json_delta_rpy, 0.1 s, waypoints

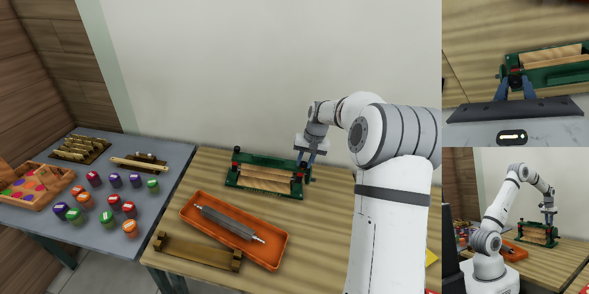R 656 150 179, -1 0 -100, -14 99 0, 28. Camera -1 188 728, 70 34 -63, 44 -90 0

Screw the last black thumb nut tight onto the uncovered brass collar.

{"arm": {"position": {"x": 1.9, "y": 0.8, "z": -1.0}, "rotation": {"roll": -0.2, "pitch": -0.5, "yaw": -57.2}, "grip": 0.16}}
